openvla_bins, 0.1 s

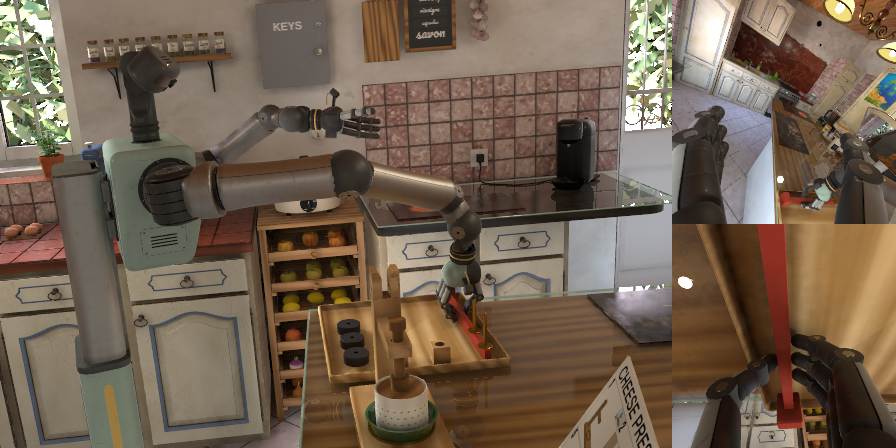R 299 209 1649, 4 87 48, -99 8 -7, 13, tips 0 -16 145, 23 17 146, 0 15 147, -23 15 147. L 103 -293 1923, 99 4 -16, -15 -18 -97, 126, tips 0 76 145, 23 -74 147, 0 -74 147, -23 -74 147. Base. Camera 675, -7 -96 -26

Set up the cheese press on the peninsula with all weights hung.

128 128 128 128 128 128 24 128 125 128 128 127 128 128 130 128 128 130 128 128 128 128 128 128 128 255 128 128 128 128 128 128 128 128 128 128 128 128 128 128 128
